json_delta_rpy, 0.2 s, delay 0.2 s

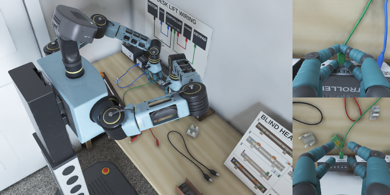R 469 -99 150, 0 0 -100, 0 100 0, 23, tips 19 -20 131, 19 20 131, -19 20 131, -19 -20 131. L 537 144 45, -4 -2 -100, -2 100 -2, 0, tips 19 3 130, 19 -6 130, -19 -12 131, -19 13 130. Base. Camera -211 -781 1142, 42 55 -72, 80 -60 0

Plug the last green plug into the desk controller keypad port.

{"left": {"position": {"x": -0.3, "y": 0.0, "z": -0.1}, "rotation": {"roll": 0.0, "pitch": 0.1, "yaw": 0.1}, "grip": 0.18, "thumb": {"thumb_x": 0.4, "thumb_y": 6.5, "thumb_z": 1.1}, "index": {"index_x": 0.0, "index_y": -9.1, "index_z": 2.3}, "middle": {"middle_x": 0.0, "middle_y": -9.6, "middle_z": 2.6}, "ring": {"ring_x": 0.0, "ring_y": 9.0, "ring_z": 2.6}}}
